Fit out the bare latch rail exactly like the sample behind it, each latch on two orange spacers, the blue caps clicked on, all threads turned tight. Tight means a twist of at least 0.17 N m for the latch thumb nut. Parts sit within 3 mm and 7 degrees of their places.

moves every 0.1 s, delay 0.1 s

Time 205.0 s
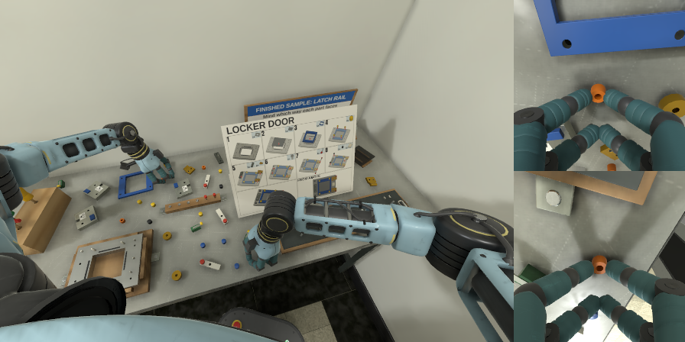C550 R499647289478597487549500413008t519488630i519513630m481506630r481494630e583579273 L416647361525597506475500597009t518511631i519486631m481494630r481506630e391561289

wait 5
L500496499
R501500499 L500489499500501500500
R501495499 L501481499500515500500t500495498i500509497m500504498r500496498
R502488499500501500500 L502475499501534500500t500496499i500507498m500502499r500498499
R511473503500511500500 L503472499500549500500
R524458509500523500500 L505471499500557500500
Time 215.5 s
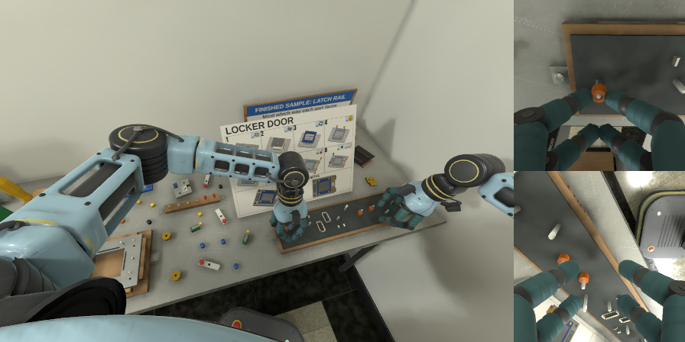C550 R593629313475597507472500404033t519475631i519525631m481525631r481475631e622563235 L522639303506597475597500525009t519512631i519487631m481493630r481507630e444568312

L499507499
L499507499
L499506499
hold
hold
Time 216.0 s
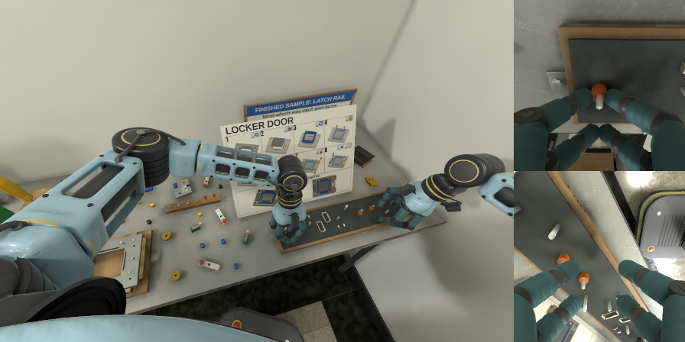C550 R593629313475597507472500404033t519475631i519525631m481525631r481475631e622563235 L522642303506597475597500525009t519512631i519487631m481493630r481507630e445569312

L499499499
hold
hold
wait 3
R484499496 L499499500t500498499i500504499m500502499r500498499
R468499493 L499498500t500499500i500501500m500501500r500499500
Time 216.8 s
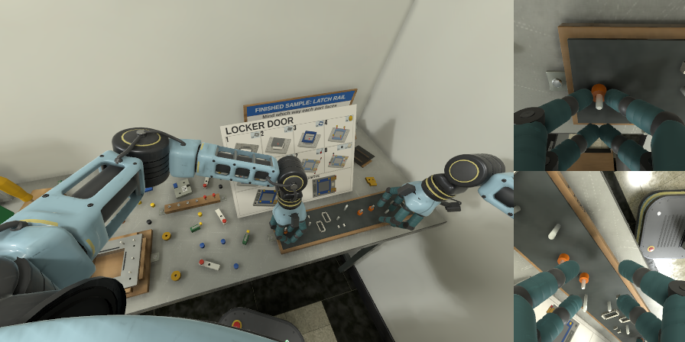C550 R593629313475597507472500404033t519475631i519525631m481525631r481475631e622563235 L522642303506597475597500525009t519512631i519487631m481493630r481507630e445569312

R447499488 L499496500t500502500i500498500m500498500r500502500
R432499485 L498492499t500504500i500496500m500496500r500504500
R423499483 L497483499500497500500t500509499i500491499m500488500r500512500
R420499482 L491475500500492500500t500512500i500488500m500484501r500516501
R419499482e486510528 L471470503500480500500t500509500i500493500
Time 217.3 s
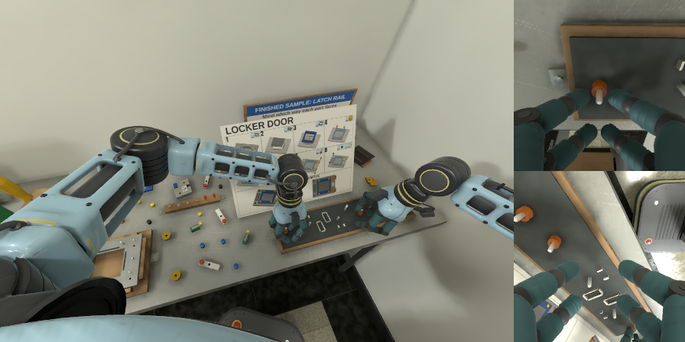C550 R573629309476597507472500404033t519475631i519525631m481525631r481475631e620565237 L522640303507597475597500526018t519517631i519482631m481489630r481511630e444568312

R418499482 L448470506500468500500t500504500m500492500r500508500
R418499482 L428478509500459500500
R418499482 L418488510499455500500
R419499482 L414496510499454500500m500499500r500501500
R419499482 L414499509499454500500
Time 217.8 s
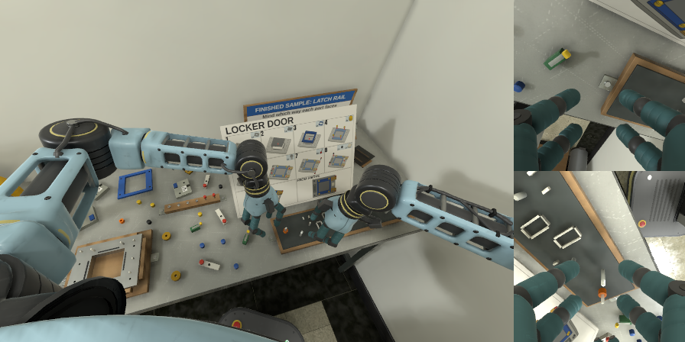C550 R542629303475597507472500404033t519475631i519525631m481525631r481475631e612571251 L505630306516597480581499559033t519525631i519475631m481476631r481524631e417562308

R420499482 L414500509499454501500
R420499481 L414500509499454501500
R420499481 L414501509499454501500
R420499481 L415501509499453501500
R421499482 L415500509499453501500
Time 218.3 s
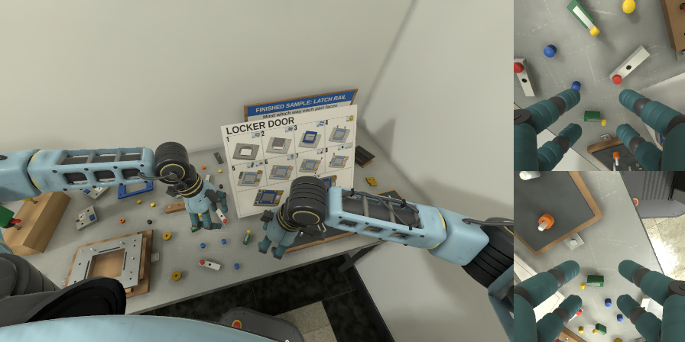C550 R505629295476597507472500404033t519475631i519525631m481525631r481475631e591578269 L467629312526596495520500598033t519525631i519475631m481475631r481525631e386557282

R422501482 L415500510500454501500
R423506482 L416500510500454501500e484484436
R426513483e429504506 L416500510500454501500e491488442
R442521486 L417499509500454501500e496492451
R461525491 L416500509500454501500e499493460
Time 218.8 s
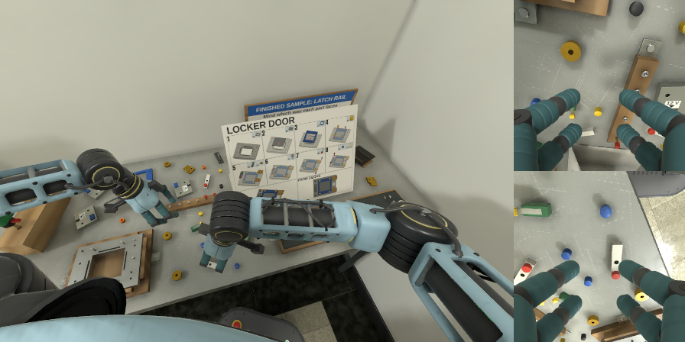C550 R472631288476597507472500404033t519475631i519525631m481525631r481475631e561581277 L431630317524596512454500589033t519525631i519475631m481475631r481525631e376549253

R481520495 L418506509500454501500e500494471
L423513509500455501500e501498485
L439521507500461501500
R501501500 L458526505500469501500
L477520502500481501500
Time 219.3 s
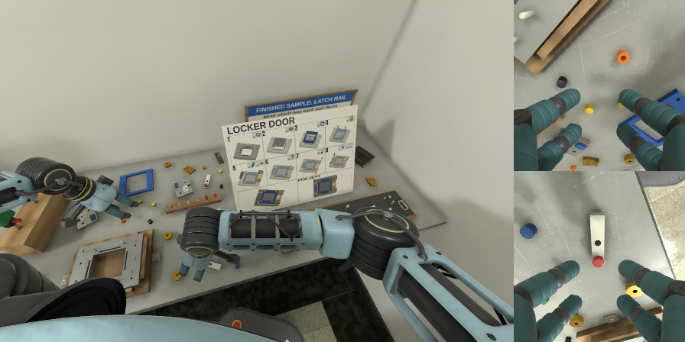C550 R462638286475597507472500404033t519475631i519525631m481525631r481475631e552583276 L398633322512596523409501542033t519525631i519475631m481475631r481525631e375547242

hold
hold
L501500499
hold
hold
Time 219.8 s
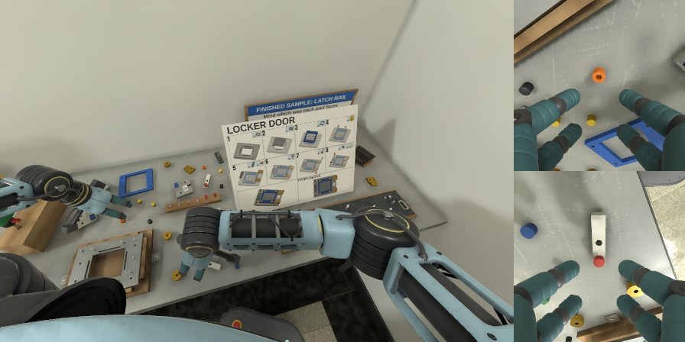C550 R462638286475597507472500404033t519475631i519525631m481525631r481475631e552583276 L392638322507597525404500527033t519525631i519475631m481475631r481525631e375547243

hold
R501500499
R502500499 L502499499
hold
hold
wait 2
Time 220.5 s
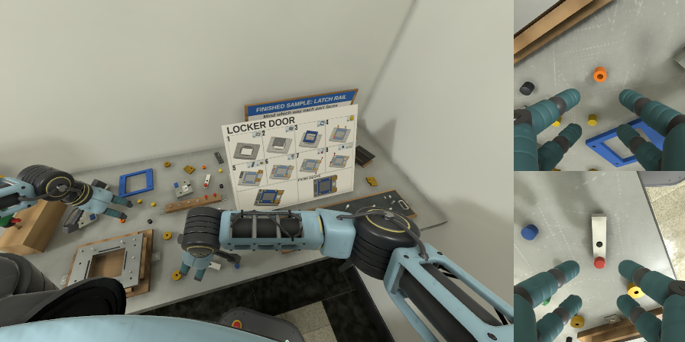C550 R462638286475597507472500404033t519475631i519525631m481525631r481475631e552583276 L392639323507597525404500527033t519525631i519475631m481475631r481525631e375547244

R502508498t500504500i500496500m500495500r500505500 L501507498t500495500i500506500m500505500r500495500
R502515498 L501514498
R502520499t500504500i500496500r500505500 L501519498t500495500i500506500m500505500r500495500
R501520499t500504500i500496500m500495500r500505500 L501519499t500495500i500506500m500505500r500495500
R501516499t500504500i500496500m500495500r500505500 L500515499t500495500i500506500m500505500r500495500
R501511499t500504500i500496500r500505500 L500511499t500495500i500506500m500505500r500495500
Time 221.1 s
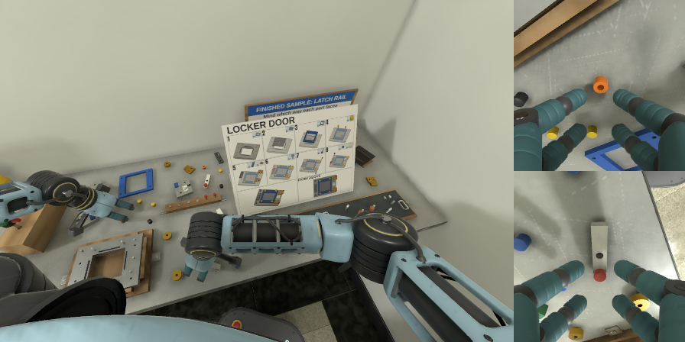C550 R462644286475597507472500404024t519480631i519520631m481519631r481481631e552585275 L393644323507597525404500527021t519519631i519482631m481481631r481519631e375548247

R501506499t500504500i500496500m500495500r500505500 Lt500495500i500506500m500505500r500495500
Rt500504500i500496500m500495500r500505500 Lt500495500i500506500m500505500r500495500
Rt500504500i500496500r500505500 Lt500501500i500501500m500505500r500495500
Rt500504500i500496500m500495500r500505500 Lt500501500m500505500r500495500
Rt500504500i500496500m500495500r500505500 Lm500505500r500495500
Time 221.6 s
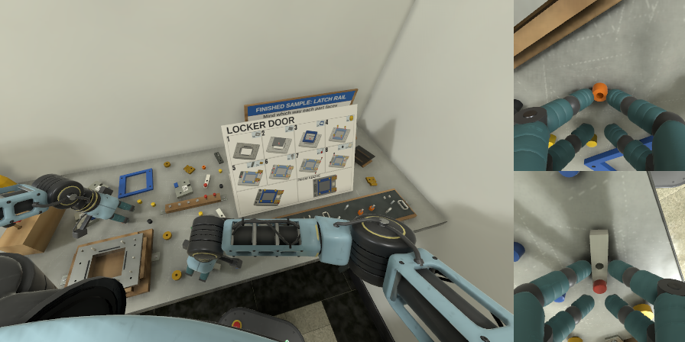C550 R462647286475597507472500404012t518486631i519515631m481512631r481488631e552586274 L392647323507597525404500527010t519514632i519487632m481488631r481512631e375548249

Rt500499500i500501500r500505500 Lm500505500r500495500
R500501499m500495500r500505500 Lm500505500r500495500
Rt500502500i500498500m500499500r500501500 Lt500497499i500506498m500503498r500497498
Rt500505498i500493498m500495497r500505497 Lt500494498i500510496m500507496r500493496
R500500499t500507498i500491497m500493496r500507496 L500500499
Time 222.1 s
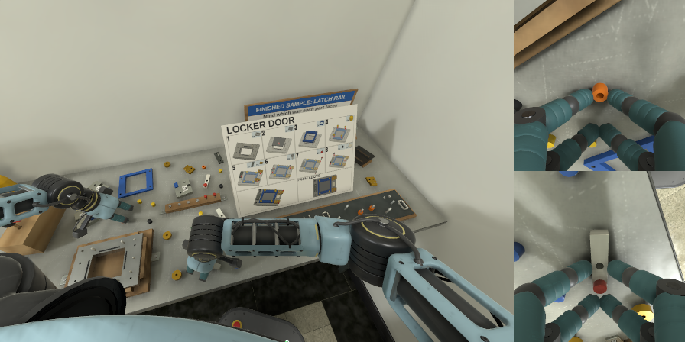C550 R462647286475597507472500404012t518486631i519515631m481508631r481493631e552586274 L392647323507597525404500527011t519514631i519487631m481493631r481507631e375548249

R500494499i500491497 L501495498t500494498
R503485500 L503486498500501500500
R516467503500505500500t500504499i500492498m500495498r500505498 L515469497500507500500t500495499i500507498m500505498r500495498
R533454507500510500500t500503499i500494498m500497499r500503499 L530455495500514500500t500497499i500505499m500503499r500497499e500496480
R554455512500513500500 L549455492501520500500
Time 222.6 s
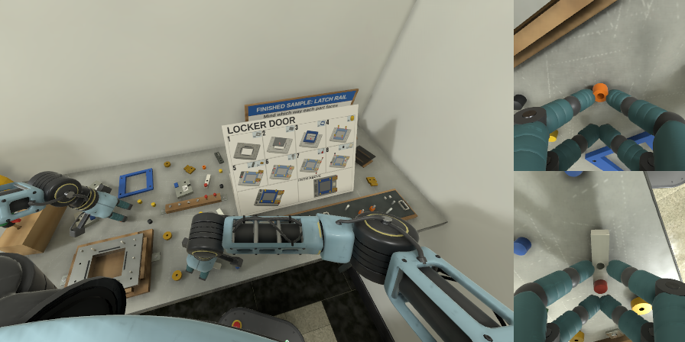C550 R464642286475597507471500404009t518488631i519514631m481507630r481494630e554585275 L394643322508597524404500529009t518513631i519488631m481494630r481506630e376547246

R569466516500515500500 L564464491501523500500i500506498
R578481519500515500500m500496498r500504498 L574478490500524500500t500496499i500507497m500504498r500496498
R581491520500515499500t500505499i500493498m500495498r500505498 L579489489499524500500i500508497m500505498r500495498
R582496521500515499500t500505498i500492497 L580495489499524500500t500495498m500506497r500494497
R583498520500516499500t500506498i500491497m500494497r500506497 L580498488500524499500t500494498i500509497
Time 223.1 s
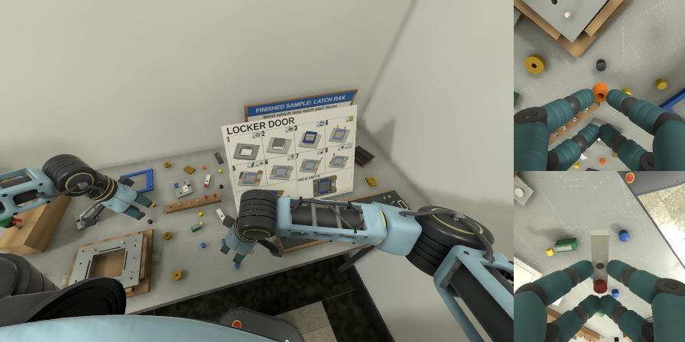C550 R490630294477596513452500412010t518488631i519514631m481507630r481494630e579581274 L419630319514597521418499557009t518514631i519488631m481494630r481506630e375547247

R583499520500516499500 L580499488500523499500t500495498i500508497
R584500520500516499500t500505498 L580499487500523499500t500495498i500509496m500506497r500494497
R584500521500516499500 L580499488500523499500i500508497m500505498r500495498
R584500521500516500500 L580499488500524499500m500506498r500494498
R583499520500516500500 L580499489500524499500i500507497m500505498r500495498e537517569
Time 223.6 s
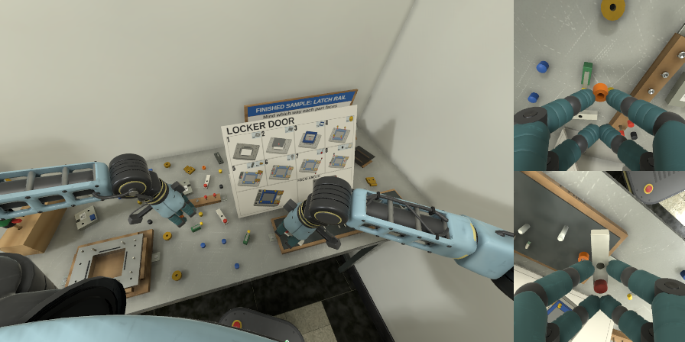C550 R525630303480596518434500425009t518488631i519514631m481507630r481494630e604576259 L452630315520597515441500581008t518513631i519489631m481494630r481506630e379553269

R583499520500515499500 L580499489500524499500i500508496m500506497r500494497
R583499520500515499500t500504498i500492497m500495498r500505498 L580499489501523500500
R583500520500515499500t500503499i500494498m500497499r500503499 L580499488500523500500
R583500520500516500500 L580499488500523499500i500509497
R582500520500516500500 L580499488500523499500e572511544
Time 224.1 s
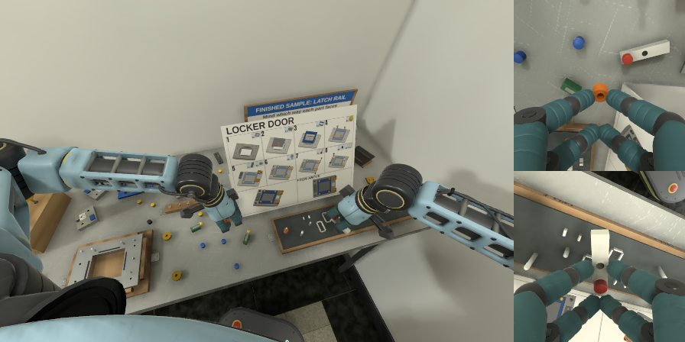C550 R559630312485597521419500442009t518488631i519514631m481507630r481494630e618569242 L486630310524597507472500596008t518513631i519488631m481494630r481506630e398560297

R582499521500516499500 L580499489501524499500e575509536
R582499521501516499500 L580499489501524499500e578506528
R582498521501516499500 L580500489500523499500e579507519
R579499520501515499500m500496498r500504498 L577501490500522499500e577505511
R568499516500513499500t500504498i500492497m500495498r500505498 L563508491500519499500
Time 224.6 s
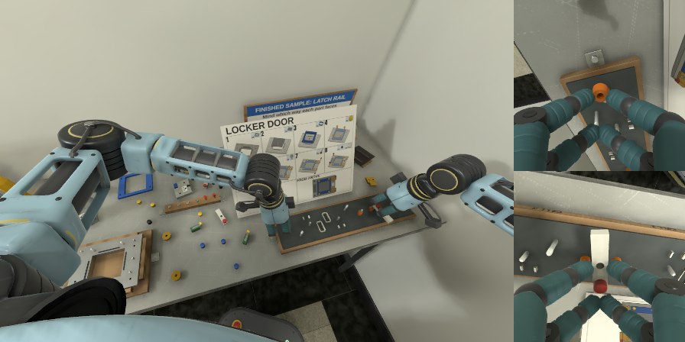C550 R594630321490597524408499462010t518488631i519514631m481507630r481494630e621566234 L519630305525597498507500600008t518513631i519488631m481494630r481506630e430564312

R552499513500510499500t500505499m500494498 L545513494500515498500
R530498507500506499500t500506498i500491496m500493497r500506497 L524512496500509498500
R512498504 L509507499
R502498501t500505498i500492497m500495498r500505498 L501502500501502499500
Rt500503499i500495499m500497499r500503499 Lt500496499i500506498m500504499r500496499
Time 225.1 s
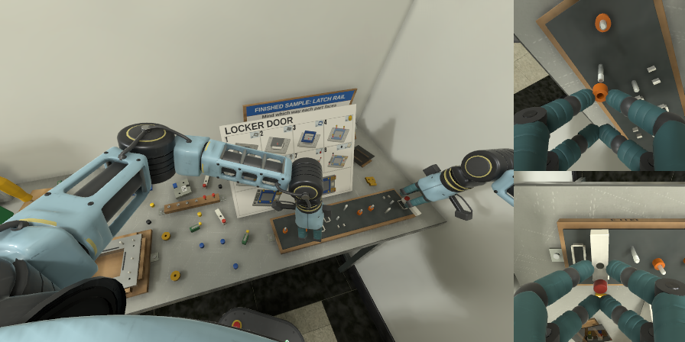C550 R615629326493597525403499474009t518488631i519514631m481506630r481494630e620565236 L537633302525597493526501596008t518513631i519488631m481494630r481506630e448567312

Lt500497499i500505498m500503499r500497499
Ri500494498
hold
hold
R496499499 L496500500
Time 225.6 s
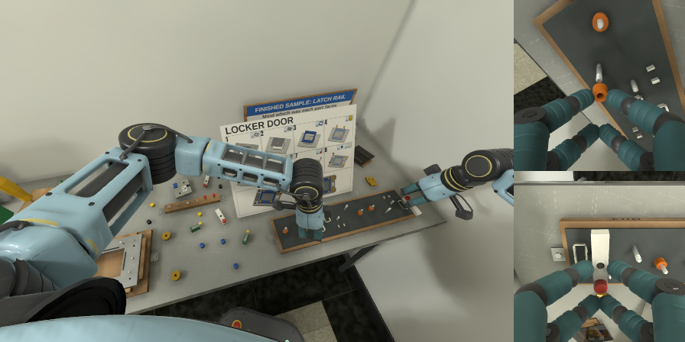C550 R615629326493597525403500475010t518488631i519514631m481507631r481494631e621565236 L538634303525597493527500596009t518513631i519488631m481494630r481507630e449567312

hold
R497499500
hold
hold
hold
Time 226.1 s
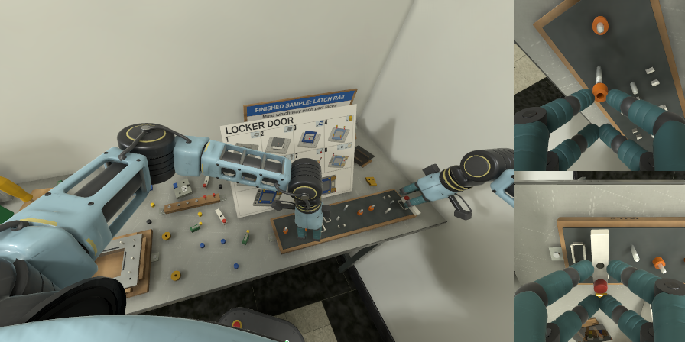C550 R615629326493597525403500475010t518488631i519514631m481507631r481494631e621565236 L537634303525597493527500596009t518513631i519488631m481494630r481507630e448567312

hold
L497500499
L496500499
L496502499
L497504500
L498506499
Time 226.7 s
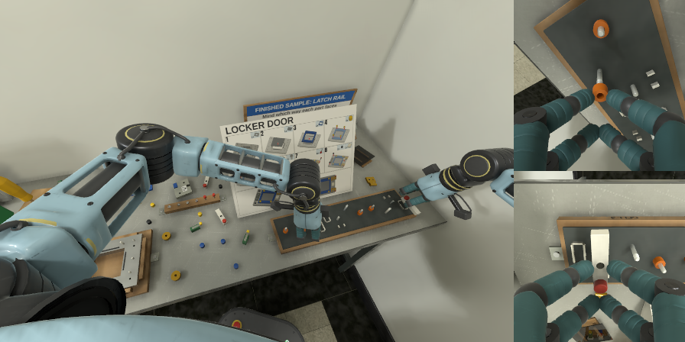C550 R615629326493597525403500475010t518488631i519514631m481507631r481494631e621565236 L537634303525597493527500596009t518513631i519488631m481494630r481507630e448567312

L499507499
L499507499
L499507499
L499507499
L498507499
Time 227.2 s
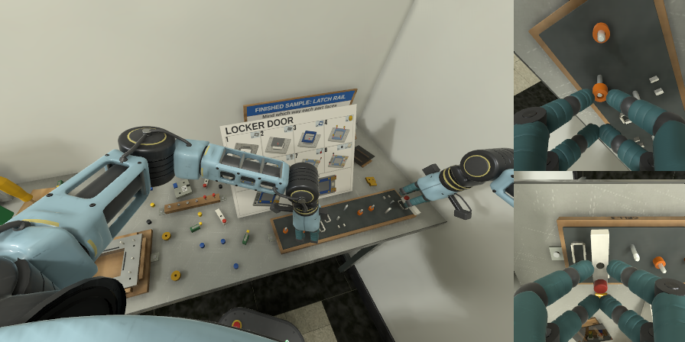C550 R615629326493597525403500475010t518488631i519514631m481507631r481494631e621565236 L536637303525597493527500596009t518513631i519488631m481494630r481507630e448568312

L498507499
L498507500
L499507500
L499507499
L499506499
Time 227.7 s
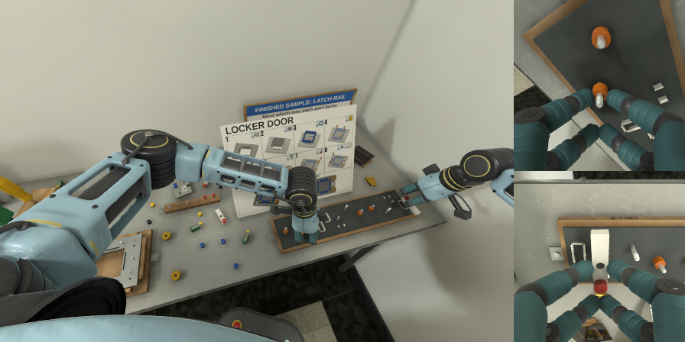C550 R615629326493597525403500475010t518488631i519514631m481507631r481494631e621565236 L536640303525597493527500596009t518513631i519488631m481494630r481507630e448570311

L499506499
L499505499
hold
L499499499
hold
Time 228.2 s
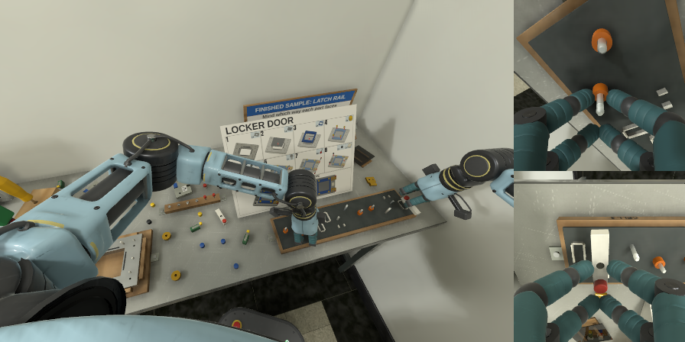C550 R615629326493597525403500475010t518488631i519514631m481507631r481494631e621565236 L537643303525597493527500596009t518514631i519488631m481494630r481507630e448571311

hold
hold
hold
hold
R484499498 Li499504499m500503499r500497499
R468499497 L499498500t500499500i500502500m500501500r500499500
